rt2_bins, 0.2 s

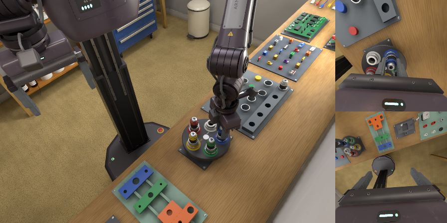R 394 -206 1258, 0 0 -100, 0 -100 0, 110. L 507 158 938, 0 0 -100, 96 -28 0, 27. Base. Camera 813 -184 1581, -58 29 -76, 55 83 -10

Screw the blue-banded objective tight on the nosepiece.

0 128 128 128 128 128 128 0 128 128 128 128 128 75 158 128 128 128
